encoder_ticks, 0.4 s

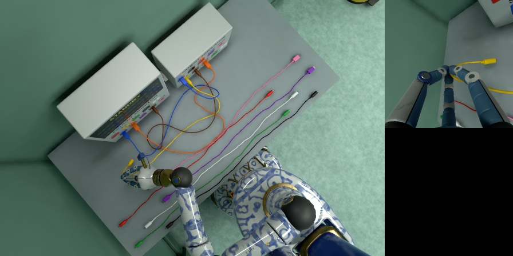R joints -89 89 -92 116 148 81 97, 546 386 158, 55 67 -50, -32 -38 -87, 0, tips 0 -6 149, 5 4 148, -8 5 149. Torso joints 562. Base. Camera 454 126 1274, 6 -5 -100, -66 -75 0
1041,3066,1006,3371,3734,2965,3153,0,0,-6,149,5,4,148,-8,5,149,562,0,0,2048

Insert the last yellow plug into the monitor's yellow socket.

1040,3069,1017,3364,3740,2941,3158,0,0,5,143,-9,-5,139,6,-4,141,561,0,0,2048
